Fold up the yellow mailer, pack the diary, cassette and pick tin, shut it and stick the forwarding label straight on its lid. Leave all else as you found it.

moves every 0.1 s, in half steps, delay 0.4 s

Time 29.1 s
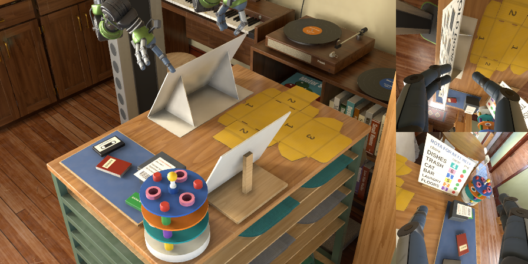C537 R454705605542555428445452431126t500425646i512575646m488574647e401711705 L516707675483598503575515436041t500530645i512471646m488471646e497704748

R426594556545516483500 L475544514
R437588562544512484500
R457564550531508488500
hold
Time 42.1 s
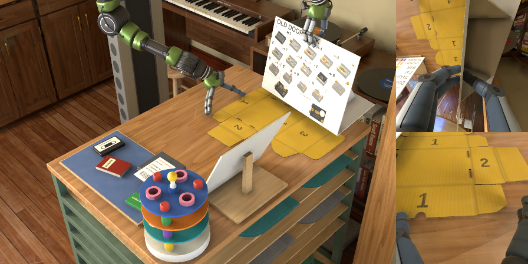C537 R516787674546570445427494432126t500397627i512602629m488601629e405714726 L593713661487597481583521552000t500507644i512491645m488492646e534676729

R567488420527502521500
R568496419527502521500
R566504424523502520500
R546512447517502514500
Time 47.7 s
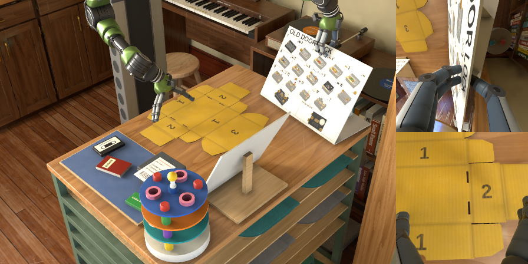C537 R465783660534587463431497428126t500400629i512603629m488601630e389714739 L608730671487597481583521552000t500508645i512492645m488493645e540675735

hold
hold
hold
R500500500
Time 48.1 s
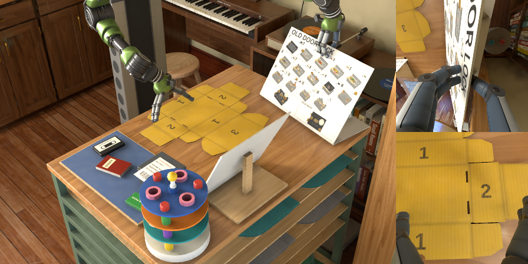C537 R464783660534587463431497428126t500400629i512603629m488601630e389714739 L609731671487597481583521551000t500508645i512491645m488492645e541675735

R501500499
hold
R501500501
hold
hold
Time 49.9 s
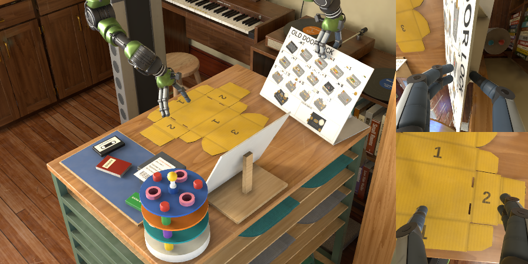C537 R467777662533587464447485417124t500430646i512572646m488571646e389714737 L609730672487597481583521552044t500529646i512468646m488469646e541675735

R512492522493482510500t500511500i500488500m500488500 L494414497465468499500
R512494522494482509500t500511500i500488500m500488500 L463428481451452502500
R513496524493482510500t500511500i500489500m500488500 L439446468443444503500
R513496524494482509500t500511500i500488500m500488500 L420470461442440511500
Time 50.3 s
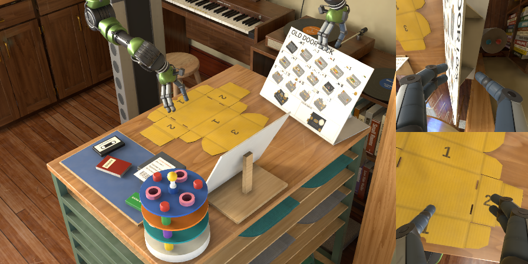C537 R469775665532588464457480412095t500444646i512557647m488555647e389714736 L614721675488597480583521552050t500534645i512466646m488466646e544673736

R513496524493480510500t500512500i500488500m500488500 L412490456444436515500
R514496525494480509500t500512500i500488500m500488500 L409506456444434520500
R516496524493480510500t500512500i500488500m500488500 L406514456447432526500
R514496525494482509500t500513500i500488500m500488500 L406516456451430530500
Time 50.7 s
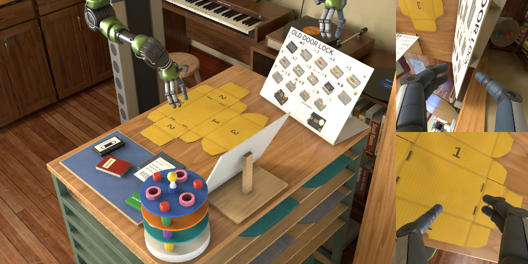C537 R471774668531588464467475409067t500458646i512543647m488541647e389714736 L609710671496589454568537564050t500534645i512466646m488467646e538684742

R514496525493482510500t500513500i500487500m500488500 L406516456454430536500
R514498525494482509500t500506500i500489500m500495500 L406518456459430539500
R514498525493480510500t500505500i500494500m500494500 L406520456462430541500
R514498525494480509500t500503499i500498499m500498499 L405522457467428546500
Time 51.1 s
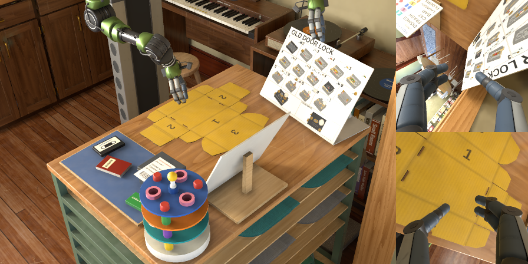C537 R473774672530589464479470407038t500472646i512529647m488527647e390714734 L595710663509571430538563568050t500534645i512466646m488467646e527695748

R514496525493482510500t500507498i500497499m500495499 L406526461469428548500
R514496525494482509500t500501500i500499500m500498500 L408534469475428551500
R514496525493482510500 L409542476479430553500
R514496525494480509500t500497501 L414552485485430555500
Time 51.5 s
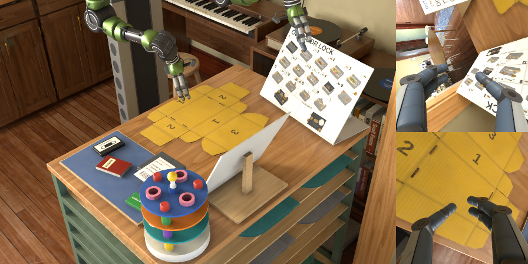C537 R476774676529589464490466407019t500482646i512517647m488518647e390715733 L581713655525557422497581558050t500534645i512466646m488467646e517701751

R514498525493480510500 L418558495489430557500
R514498525494482509500t500499500 L424566504494432558500
R514498525493482510500 L427570509498432559500
R514496525493482510500 L431572514502434561500
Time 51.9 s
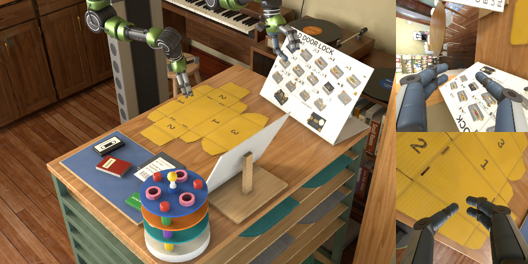C537 R478773680528589464501462408015t500484645i512516647m488516647e392715732 L566718649540556427455581537050t500534645i512466646m488467646e509704753

R516496527493480510500 L432572515506436559500
R516496527494480509500 L434572516511440558500
R516498527494482509500 L434574516515444556500
R514498525494482509500 L437574516518448554500
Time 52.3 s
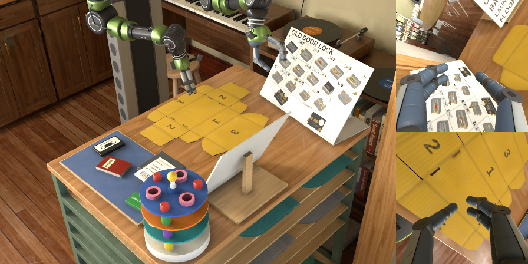C537 R481773684527589463513459410016t500483646i512516647m488516647e393715731 L555729650546567442422562510050t500534645i512466646m488467646e505706754

R514498525493482510500 L437572516520452551500
R514496525493480510500 L437572516523456548500
R514496525493480510500 L437572516523460545500
R514496525494482509500 L437574516526462542500
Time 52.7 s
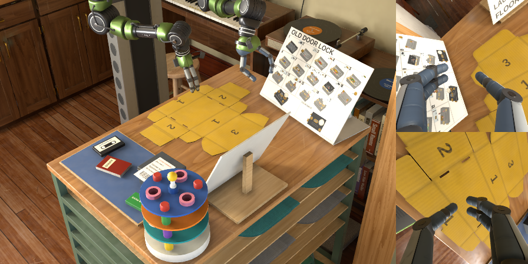C537 R484773688526589463525457413016t500483646i512516647m488516647e395715730 L544742652538584460408535484050t500534645i512466646m488467646e504706754

R516498527494482509500 L437574516527464541500
R514498525494482509500 L437574516527466538500
R514498525493482510500 L439570516527470535500
R510496518 L455552512519478524500
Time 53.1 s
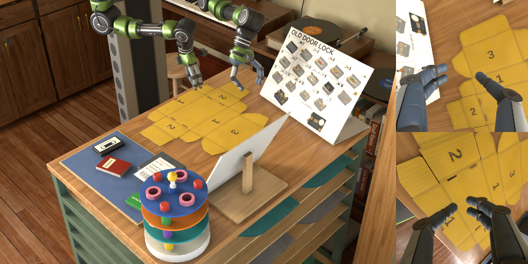C537 R486772691525589462536455418016t500483646i512516647m488516647e398715729 L534754655522595479408514464050t500534645i512466646m488467646e504705752

L475528509511488514500
hold
R500500503500498500500
R499500501
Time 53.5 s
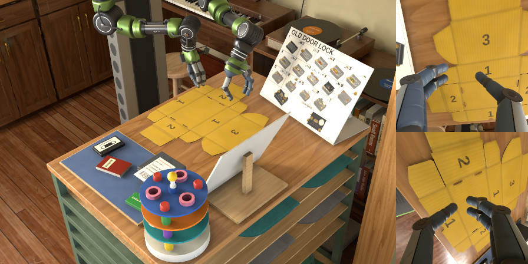C537 R489772695525589462546455424016t500483646i512516647m488516647e401714728 L524766658504600497414502449050t500534645i512466646m488467646e504703748

hold
hold
hold
hold
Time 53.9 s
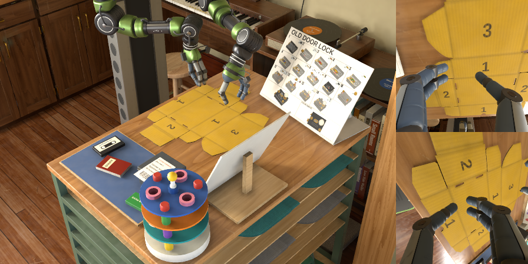C537 R489772696524589462548455425016t500483646i512516647m488516647e401714728 L521768658500600500416500446050t500534645i512466646m488467646e504703748

L501500501
R496498501
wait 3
B500499501
B497492506
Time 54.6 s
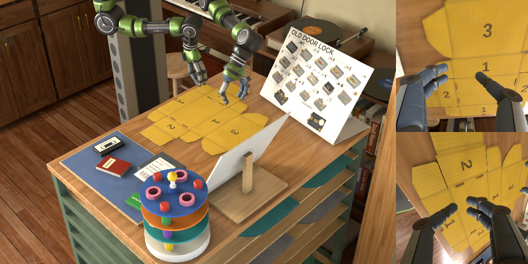C537 R489772696525589462548455425016t500483646i512516647m488516647e401714728 L522768658500600500416500446050t500534645i512466646m488467646e504703747

B491479516
B485464527
B481453535
B479447539
